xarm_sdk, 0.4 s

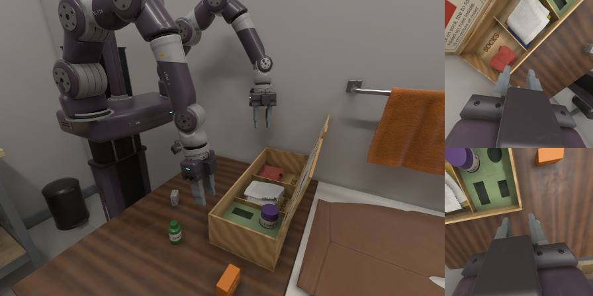R 438 -136 168, 15 1 -99, 1 -100 0, 40. L 460 238 274, 13 -17 -98, -82 -57 -1, 37. Base. Camera 723 -531 532, -46 79 -41, 87 50 -1
right.set_servo_cartesian([437.7, -135.7, 168.1, -179.8, -8.9, 0.7])
right.set_gripper_position(358)
left.set_servo_cartesian([460.0, 238.4, 274.0, -179.7, -12.2, -55.2])
left.set_gripper_position(333)
base.move(0.0, 0.0, 0.0)

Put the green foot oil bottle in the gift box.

right.set_servo_cartesian([393.0, -167.1, 153.2, -180.0, -8.6, 0.7])
